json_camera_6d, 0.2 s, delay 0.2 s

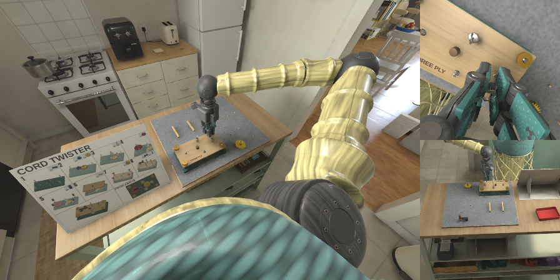R -7 -44 743, 0 66 75, 72 -53 46, 11. Base. Head -36 50. Camera 1590, 0 -65 -76
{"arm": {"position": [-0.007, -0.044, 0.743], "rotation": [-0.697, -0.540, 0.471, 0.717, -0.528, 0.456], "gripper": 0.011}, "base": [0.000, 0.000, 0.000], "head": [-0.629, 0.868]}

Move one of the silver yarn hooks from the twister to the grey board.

{"arm": {"position": [0.021, -0.111, 0.808], "rotation": [-0.906, -0.318, 0.278, 0.422, -0.687, 0.591], "gripper": 0.000}, "base": [0.000, 0.000, 0.000], "head": [-0.629, 0.867]}
